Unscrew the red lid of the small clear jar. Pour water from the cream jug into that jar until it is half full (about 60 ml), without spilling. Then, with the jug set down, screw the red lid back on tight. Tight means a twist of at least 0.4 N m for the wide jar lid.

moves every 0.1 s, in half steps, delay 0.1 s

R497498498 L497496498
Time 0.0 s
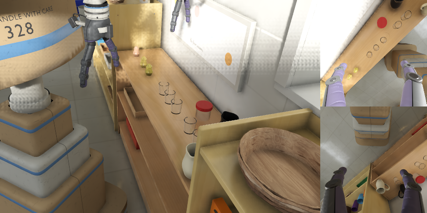C533 R467592429500600500546500589126t500426646i500574647e441513383 L527584523500600500454500411126t500575646i500426647e480495549

R497504498e504514500 L497502498
R497518501e509536501 L497518501e500510488
R497534501e509548501 L497534501e499520483
R498544499e507550500 L498544499e502532485
R497546498e506546499 L497546498e504536490
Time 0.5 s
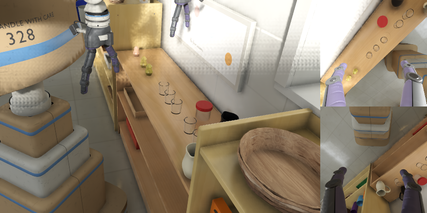C533 R467598429500600500546500589126t500426646i500574647e443519382 L527590523500600500454500411126t500575646i500426647e480497548

R496542500e504544500 L496540500e502534492
R496536500e504540500 L497534501e501532491
R496530500e502534501 L496528500e499532490
R498516499e499522502 L497514498e495522490
Le498508492
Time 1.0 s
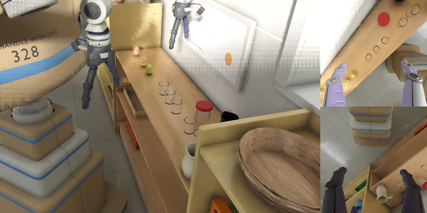C533 R467609429500600500546500589126t500426646i500574647e444531382 L527601523500600500454500411126t500575646i500426647e479506546

hold
hold
hold
hold
L497496501
L500496507497494498500
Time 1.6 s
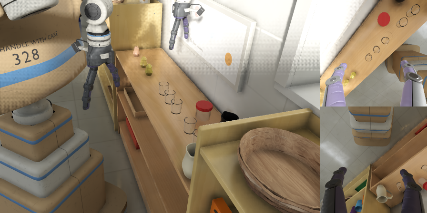C533 R467609429500600500546500589126t500426646i500574647e444531382 L527600523500600500454500411126t500575646i500426647e479507545

L506496518493482496500
L507498530490472496500
L510500541486462496500
L511506547480454495500
L510518553476446497500e480544563
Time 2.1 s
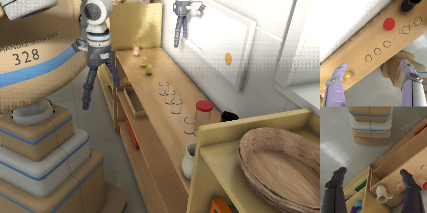C533 R467609429500600500546500589126t500426646i500574647e444531382 L529601529503600492473493404126t500575646i500426647e476510553

L507532554473440502500
R497498498 L506546548469434504500
L502564534465434511500
L500582512463436517500e499604556
L499596486464438525500e514620542
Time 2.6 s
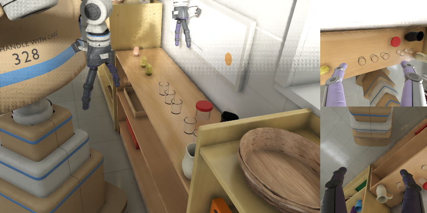C533 R467609429500600500546500589126t500426646i500574647e444531382 L532612541511594468530466411126t500575646i500426647e470528571

L498604457464446532500e528624524
L500606427466454536500e541622506
L502600398473462537500e555614480
L503588377480472540500e566600458
L502572363489480538500e577584439
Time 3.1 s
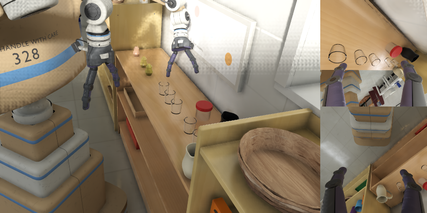C533 R467609429500600500546500589126t500426646i500574647e444532381 L533637529506583445574459447126t500575646i500426647e478560576

L507552359496488533500e583560422
L509538360506492529500e586540405
L514522377515496518500e579512403
L516508402523500512500e572488399
L516506447535502508500e562470399
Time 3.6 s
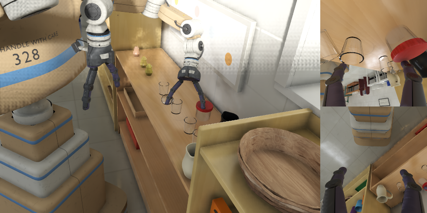C533 R467609428500600500546500589126t500426646i500574647e444531382 L535654492487580441591485461126t500575646i500425646e500574554

L522496483542502500500e545460411
L533484508546500493500e534454418
L539472521544498489500e524450426
L544460527542498486500e520450430
L543456526534496486500e512454439
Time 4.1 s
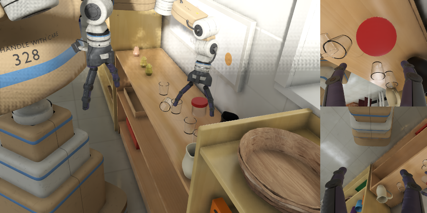C533 R467609429500600500546500589126t500426646i500574647e444532382 L544653485487596476591502459126t500575646i500426646e512563531

L539456524528496485500e509458451
L528464519522496488500
L518472513514498492500
L506486506508500495500
L499494502
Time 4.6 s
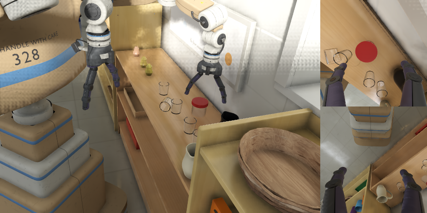C533 R467609429500600500546500589126t500426646i500574647e444531382 L554643491499600499593500462126t500575646i500426646e513553521

L497496501
hold
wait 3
L494494499
L492494498
hold
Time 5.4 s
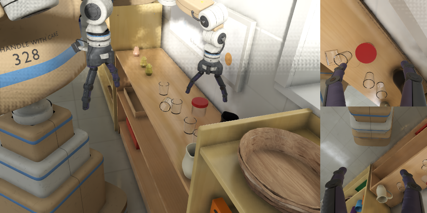C533 R467609429500600500546500589126t500426646i500574647e444531382 L555643492500600500592500462126t500575646i500426646e513552521

L496496500
hold
Rt500501500i500499500 Lt500499500i500502500
R498500499503502499500t500512500i500488500 Lt500491500i500509500
R500502500507506497500 Lt500492503i500512504
R503506499514514497500t500510499i500489499e498506468 Lt500496500i500504500
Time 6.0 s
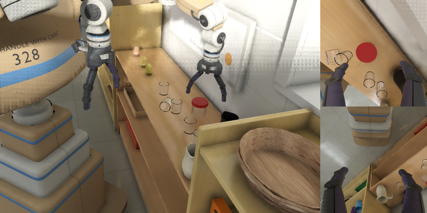C533 R467609429500600501546499589125t500429647i500570647e444532381 L554643492500600500592500462126t500572646i500429647e513552521

R507510500521520496500t500507499i500490499e494506452 Lt500498499i500503499
R513512498528526493500t500506500i500489500e492514436 Lt500500498i500499498
R514516499535532493500t500506500i500495500e492534425 Lt500498499i500501499
R513520501535532496500t500506500i500495500e493550420 Lt500493502i500511502
R516520501537532497500t500500501 Lt500483503i500526503
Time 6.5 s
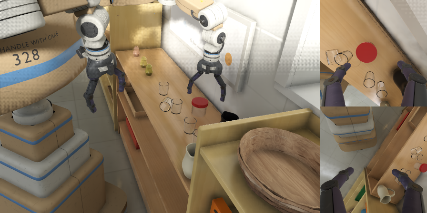C533 R471614429508597524565477572092t500444646i500553647e442536367 L554643492500600500592500462113t500566646i500436647e513552521

R516518501539532498500t500503501i500485500 Lt500496501i500506501
R514520499539532501500t500502500i500499500 Lt500506498i500490498
R515520502540530503500t500504499 Li500484497
R515520502540528503500
R515520502541526506500
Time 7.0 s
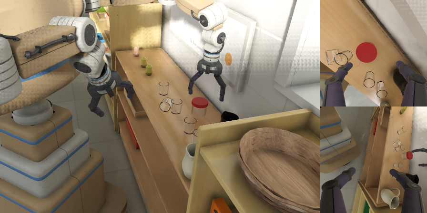C533 R476619431519582554582457537083t500449646i500548647e437555348 L554643492500600500592500462109t500564646i500438647e513552521

R516522501541526509500
R516522501543524510500
R516520501543522510500
R517522503544522513500
R517522503544520513500
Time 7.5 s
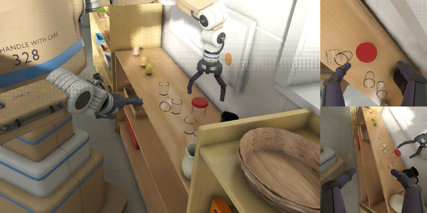C533 R482625432527558577591459499084t500449646i500550647e427577337 L554643492500600500592500462112t500565646i500436647e513552521

R515522502544516516500
R516522501546514517500
R518522502544512516500
R517522503546510517500
R514520504542508516500
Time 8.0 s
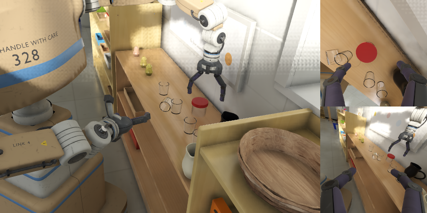C533 R487631433532527591594480473084t500449646i500550646e418597339 L554643492500600500592500462112t500565646i500436647e513552521

R514516504537508516500
R510512504528506512500
R503508502519504507500
R500502500510502504500
R498500499
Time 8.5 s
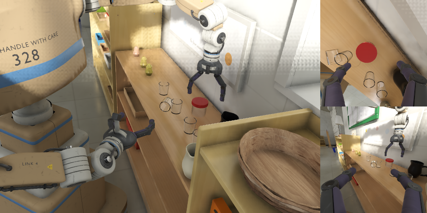C533 R490635434535506594594499465084t500449646i500550646e415608347 L554643492500600500592500462112t500565646i500436647e513552521

hold
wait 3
R497494501
hold
hold
R497496498 L496498502
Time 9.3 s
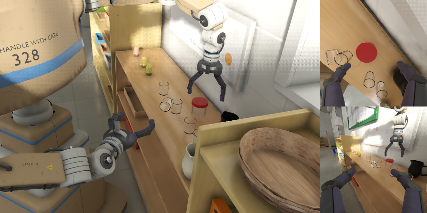C533 R490635434535506594594500465084t500449646i500550647e415608347 L554643492500600500592500462112t500565646i500436647e513552521

L493500507
L490502513
L488506519
L486508522
L485508521
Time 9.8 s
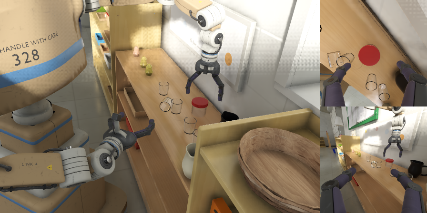C533 R490635434535506594594500465084t500449646i500550646e415608347 L553644495500600500592500462112t500565646i500436647e513553525

L488504516
L492500509
hold
hold
L497506501t500492500i500506500
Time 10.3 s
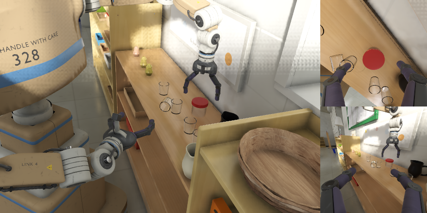C533 R490635434535506594594500465084t500449646i500550647e415608347 L551646498500600500592500462112t500565646i500436647e512554529

L497518501t500486500i500512500
L497526501i500512500
L497528501500498500500i500512500
L497522501t500497500i500512500
L496512500t500497500i500512500
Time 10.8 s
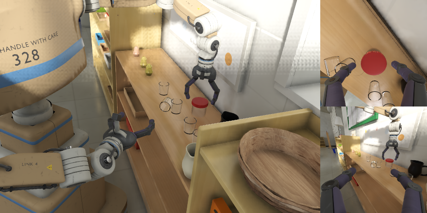C533 R490635434535506594594500465084t500449646i500550646e415608347 L551652498500600500593500463086t500551646i500449647e512557528

L496504500t500495500i500512500
Lt500492500i500512500
Lt500491500i500505500
Lt500492500i500505500
Lt500499500i500508499
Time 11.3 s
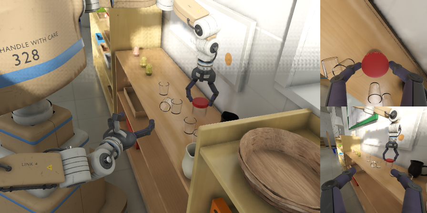C533 R490635434535506594594500465084t500449646i500550646e415608347 L551654498500600500593500463062t500543646i500464647e513558528

Lt500490499i500524494
Lt500479496i500537487
Lt500474495i500537486
Lt500470493i500538485
hold
